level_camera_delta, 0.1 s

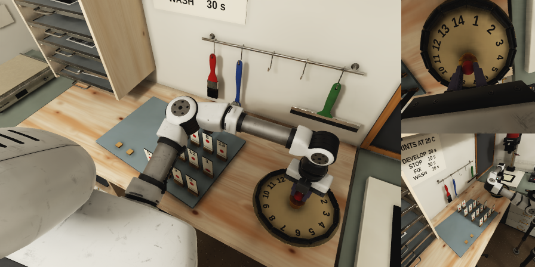R 263 700 375, 0 100 0, 80 0 -60, 24. Base. Camera 844, -4 74 67, 100 5 0

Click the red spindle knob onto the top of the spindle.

R500504500500500500476 B500500500
